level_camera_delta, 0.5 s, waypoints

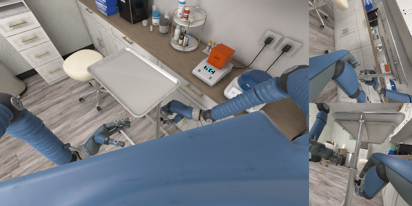R 56 860 454, -64 77 -2, -63 -50 59, 22, tips 26 41 198, 28 108 199, 11 71 115, -18 65 105. L -180 759 312, 99 -12 8, 3 -38 -93, 154, tips 26 17 196, 37 -167 199, 7 -168 200, -22 -169 194. Head -16 56. Camera 1469, 0 83 56, 100 0 0

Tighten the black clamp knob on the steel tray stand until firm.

R503504497535501537499t500499500i500499500m500499505r500500500 L500500500500500500500
